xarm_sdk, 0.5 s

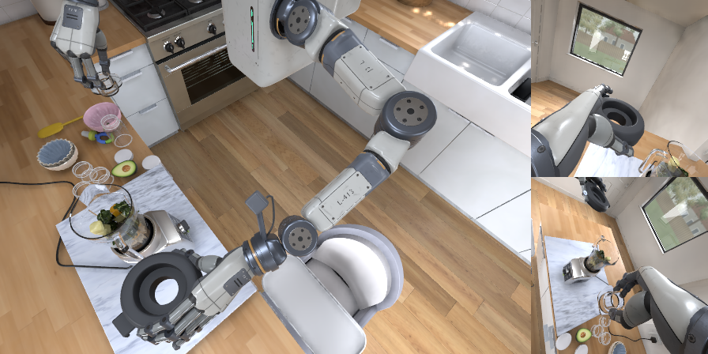R 437 -72 1428, 10 -9 -99, 74 68 1, 28, tips 15 24 124, 25 68 125, 6 67 125, -10 43 56, -22 42 51. L 542 376 1362, 57 -70 -42, -82 -53 -23, 96, tips 11 0 125, 21 -129 107, 2 -129 114, -17 -121 112, -31 -125 83. Camera 478 535 1825, -34 -38 -86, -77 64 1
right.set_servo_cartesian([437.1, -71.7, 1428.2, 179.2, 8.0, 132.5])
right.set_gripper_position(250)
right.move_thumb(14.7, 24.4, 124.2)
right.move_index(24.6, 68.5, 125.4)
right.move_middle(5.5, 66.8, 124.7)
right.move_ring(-9.9, 43.0, 56.1)
right.move_little(-21.8, 41.8, 50.7)
left.set_servo_cartesian([541.8, 375.6, 1362.3, -151.6, -61.3, -82.7])
left.set_gripper_position(850)
left.move_thumb(10.7, 0.3, 124.7)
left.move_index(21.1, -129.4, 106.9)
left.move_middle(2.1, -129.1, 114.4)
left.move_ring(-17.4, -121.5, 111.7)
left.move_little(-30.9, -125.3, 83.1)

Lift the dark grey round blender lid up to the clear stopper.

right.set_servo_cartesian([434.5, -71.5, 1431.8, 179.2, 8.0, 133.0])
right.set_gripper_position(119)
right.move_thumb(17.4, 55.4, 113.2)
right.move_index(21.9, 50.9, 119.6)
right.move_middle(5.3, 52.7, 118.7)
right.move_ring(-10.0, 43.2, 56.0)
right.move_little(-21.2, 41.0, 51.4)
left.set_servo_cartesian([529.4, 363.3, 1369.3, -151.7, -61.4, -87.2])
left.move_thumb(9.1, -19.1, 126.9)
left.move_index(21.0, -129.8, 107.5)
left.move_middle(3.9, -119.0, 118.6)
left.move_ring(-15.2, -104.1, 117.7)
left.move_little(-30.5, -125.5, 83.1)
